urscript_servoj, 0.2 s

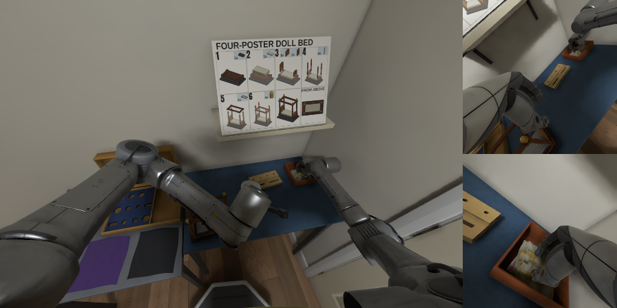R joints 22 33 -13 68 36 -47 -3, 689 -469 26, 2 -2 -100, 99 11 1, 31, tips 15 28 134, 26 76 135, 7 76 135, -11 45 66. L joints 71 17 -96 129 27 -101 116, 415 -104 233, 0 0 -100, -98 20 0, 32, tips 15 -27 134, 25 -75 135, 7 -75 135, -11 -43 72. Torso joints 862. Base. Head -4 45. Camera 137 -8 783, 70 -5 -71, -7 -100 0
servoj([0.3787, 0.5779, -0.2220, 1.1853, 0.6368, -0.8275, -0.0466]) # right
rq_move(178) # right
set_thumb([0.015, 0.028, 0.134]) # right
set_index([0.026, 0.076, 0.135]) # right
set_middle([0.007, 0.076, 0.135]) # right
set_ring([-0.011, 0.045, 0.066]) # right
servoj([1.2371, 0.3027, -1.6799, 2.2586, 0.4757, -1.7665, 2.0278]) # left
rq_move(176) # left
set_thumb([0.015, -0.027, 0.134]) # left
set_index([0.025, -0.075, 0.135]) # left
set_middle([0.007, -0.075, 0.135]) # left
set_ring([-0.011, -0.043, 0.072]) # left
set_torso([0.862])
set_base([0.000, 0.000, 0.0000])
set_head([-0.0688, 0.7849])

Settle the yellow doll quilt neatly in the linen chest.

servoj([0.3791, 0.5775, -0.2222, 1.1836, 0.6373, -0.8272, -0.0473]) # right
rq_move(180) # right
set_thumb([0.014, 0.029, 0.134]) # right
set_index([0.026, 0.075, 0.135]) # right
set_middle([0.007, 0.075, 0.135]) # right
set_ring([-0.011, 0.044, 0.068]) # right
set_index([0.025, -0.074, 0.135]) # left
set_ring([-0.011, -0.043, 0.071]) # left
set_base([0.000, 0.000, -0.0005])
